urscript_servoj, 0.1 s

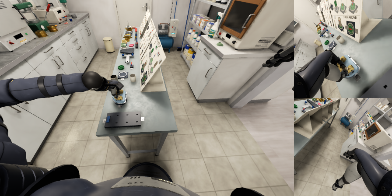R joints 7 104 28 118 -81 83 -146, 416 -375 348, 0 0 -100, 100 0 0, 96, tips 15 -12 123, 21 106 124, 4 106 125, -13 107 122, -28 104 102. L joints 91 63 -100 124 51 -64 67, 503 229 84, 0 0 -100, -100 7 0, 0, tips 16 -35 124, 16 -57 125, 7 -45 65, -10 -42 57, -22 -41 52. Torso joints 703. Base. Head 6 50. Camera 127 8 530, 64 7 -77, 10 -99 0
servoj([0.1293, 1.8071, 0.4904, 2.0523, -1.4057, 1.4426, -2.5563]) # right
rq_move(0) # right
set_thumb([0.015, -0.012, 0.123]) # right
set_index([0.021, 0.106, 0.124]) # right
set_middle([0.004, 0.106, 0.125]) # right
set_ring([-0.013, 0.107, 0.122]) # right
set_little([-0.028, 0.104, 0.102]) # right
servoj([1.5902, 1.1059, -1.7473, 2.1690, 0.8970, -1.1242, 1.1750]) # left
rq_move(254) # left
set_thumb([0.016, -0.035, 0.124]) # left
set_index([0.016, -0.057, 0.125]) # left
set_middle([0.007, -0.045, 0.065]) # left
set_ring([-0.010, -0.042, 0.057]) # left
set_little([-0.022, -0.041, 0.052]) # left
set_torso([0.703])
set_base([0.000, 0.000, 0.0000])
set_head([0.1048, 0.8716])

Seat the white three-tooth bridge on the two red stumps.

servoj([0.1302, 1.8068, 0.4906, 2.0519, -1.4051, 1.4435, -2.5566]) # right
servoj([1.5876, 1.1067, -1.7479, 2.1732, 0.8916, -1.1252, 1.1793]) # left
rq_move(255) # left
set_thumb([0.017, -0.042, 0.122]) # left
set_index([0.017, -0.050, 0.124]) # left
set_ring([-0.011, -0.042, 0.058]) # left
set_little([-0.021, -0.041, 0.052]) # left
set_base([0.000, 0.000, -0.0002])
set_head([0.1023, 0.8694])
